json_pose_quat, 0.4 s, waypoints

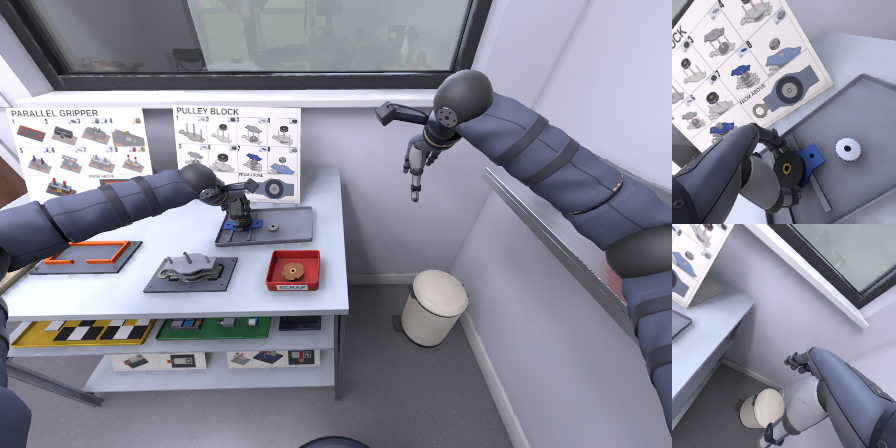R 619 -112 203, 0 0 -100, 100 0 0, 96, tips 15 -12 123, 21 106 124, 4 106 125, -13 107 122, -28 104 102. L 636 340 33, 0 0 -100, -99 -15 0, 48, tips 15 -14 124, 24 -77 125, 6 -77 125, -10 -40 64, -21 -40 57. Base. Camera 134 9 490, 74 8 -66, 11 -99 0
{"right": {"position": [0.619, -0.112, 0.203], "rotation": [0.000, -0.707, -0.707, 0.000], "gripper": 0.096, "thumb": [0.015, -0.012, 0.123], "index": [0.021, 0.106, 0.124], "middle": [0.004, 0.106, 0.125], "ring": [-0.013, 0.107, 0.122], "little": [-0.028, 0.104, 0.102]}, "left": {"position": [0.636, 0.340, 0.033], "rotation": [0.001, 0.760, -0.650, 0.002], "gripper": 0.048, "thumb": [0.015, -0.014, 0.124], "index": [0.024, -0.077, 0.125], "middle": [0.006, -0.077, 0.125], "ring": [-0.010, -0.040, 0.064], "little": [-0.021, -0.040, 0.057]}, "base": [0.000, 0.000, 0.000]}

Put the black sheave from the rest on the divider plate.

{"left": {"position": [0.635, 0.340, 0.056], "gripper": 0.033, "thumb": [0.016, -0.029, 0.122], "index": [0.023, -0.068, 0.124], "middle": [0.006, -0.069, 0.123], "ring": [-0.010, -0.040, 0.059], "little": [-0.021, -0.040, 0.055]}}
